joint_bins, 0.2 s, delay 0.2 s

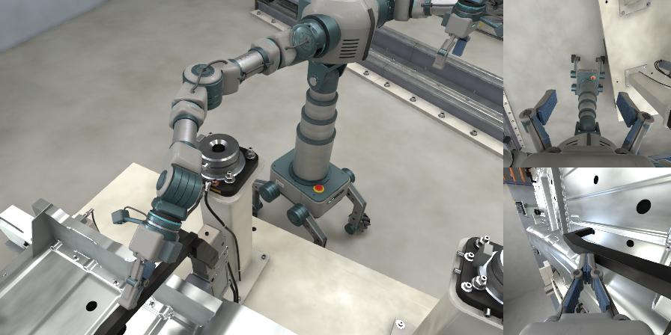R joints 42 94 -41 53 -122 46 -42, 336 -957 995, 25 -77 -59, -19 56 -80, 0. L joints 106 16 -64 103 -72 115 -86, 381 25 1106, 0 0 -100, 0 -100 0, 96. Torso joints 283. Base. Camera 702 -990 1628, -52 47 -71, 67 74 0

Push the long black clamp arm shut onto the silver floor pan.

130 122 129 120 123 122 126 0 128 128 128 128 128 128 128 255 128 128 128 128
